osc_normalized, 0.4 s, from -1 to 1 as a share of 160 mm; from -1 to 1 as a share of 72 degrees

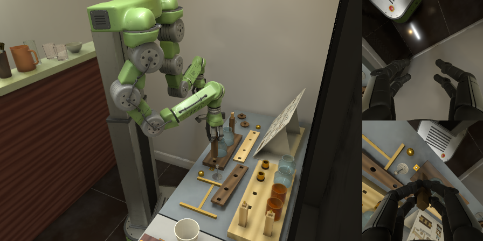R 317 -38 133, 0 0 -100, -46 89 0, 0, tips 19 -6 145, 18 7 146, -18 8 146, -18 -8 146. L 169 528 64, 0 0 -100, -68 74 0, 51, tips 19 34 146, 18 -34 146, -18 -34 146, -18 33 146. Base. Camera 410 -1109 878, -20 84 -51, 98 19 -6

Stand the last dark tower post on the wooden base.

[-0.003, 0.004, -0.022, 0.000, 0.000, 0.000, 1.00, 0.000, 0.000, 0.000, 0.000, 0.000, 0.000, 0.000, 0.000, 0.000, 0.000, 0.000, 0.000, 0.000, 0.000, 0.000, 0.000, 0.000, 0.000, 0.19, 0.000, 0.000, 0.000, 0.000, 0.000, 0.000, 0.000, 0.000, 0.000, 0.000, 0.000, 0.000, 0.000, 0.000, 0.000]
